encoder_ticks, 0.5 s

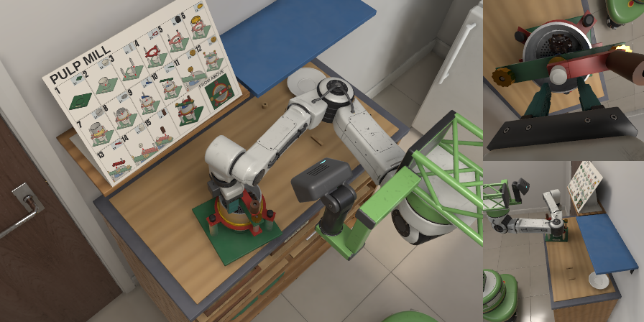R joints 21 89 -82 122 93 -97 24, 729 242 194, 0 0 -100, -98 22 0, 52. Torso joints 397. Base. Camera 259 621 1359, 39 -36 -85, -67 -74 0
2286,3056,1113,3432,3106,941,2316,52,397,0,0,2048

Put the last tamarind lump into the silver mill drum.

2283,3089,1151,3422,3153,924,2315,92,404,0,0,2048
